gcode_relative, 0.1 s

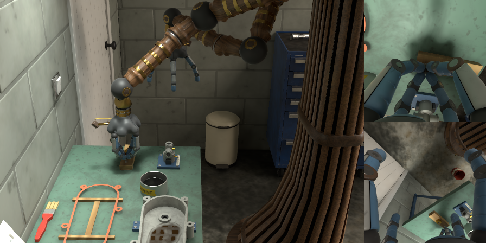R 549 -232 227, 0 0 -100, 0 100 0, 195, tips 0 -110 179, 109 0 179, 0 109 179, -109 0 179. L 746 160 60, 0 0 -100, 80 -60 0, 12, tips 0 17 177, 15 0 176, 0 -14 176, -15 0 176. Camera 579 1753 995, -3 -89 -45, -100 4 0

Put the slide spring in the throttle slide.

T2 G91 G1 X0.0 Y0.0 Z0.0 A0.0 B0.0 C0.0 S23.9
